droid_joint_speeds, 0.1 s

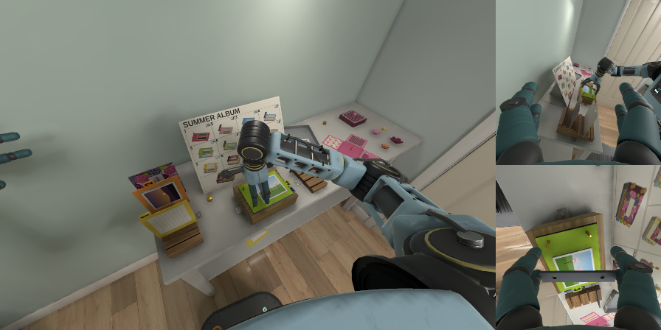R joints 49 40 -55 119 54 -110 64, 433 -162 115, 15 -10 -98, 99 -4 16, 99, tips 19 -60 133, 19 54 134, -19 65 131, -19 -65 130. L joints 28 46 15 90 -58 96 -128, 474 303 363, 22 -97 -15, -93 -25 26, 112, tips 19 66 131, 19 -66 131, -19 -66 131, -19 66 131. Torso joints 693. Base. Head -20 49. Camera 127 -26 590, 62 -23 -75, -34 -94 0

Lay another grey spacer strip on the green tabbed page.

[0.44, -0.45, -0.67, -0.48, 0.13, -0.17, -0.13, 0.12, 0.000, 0.000, 0.000, 0.000, 0.000, 0.000, 0.000, 0.000, 0.000, 0.000, 0.000, 0.000, -0.02, -0.01, 0.01, 0.00, 0.00, 0.00, -0.01, 0.00, 0.000, 0.000, 0.000, 0.000, 0.000, 0.000, 0.000, 0.000, 0.000, 0.000, 0.000, 0.000, 0.007, 0.000, 0.000, 0.00, 0.00, 0.00]
